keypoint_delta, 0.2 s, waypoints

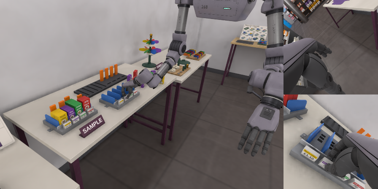R -80 605 1085, -12 99 5, -84 -13 52, 5, tips 15 37 124, 21 57 126, 5 57 125, -12 43 56, -28 40 51. L 404 440 501, 0 100 0, 68 0 74, 96, tips 15 12 123, 26 -105 124, 5 -106 125, -16 -106 122, -40 -102 103. Base. Camera 660, 2 47 88, 100 -4 0

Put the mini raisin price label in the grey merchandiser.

R491506505511499495519503490t504526489i499485494m500488493r500500500l500500500 L500500500 B500500500
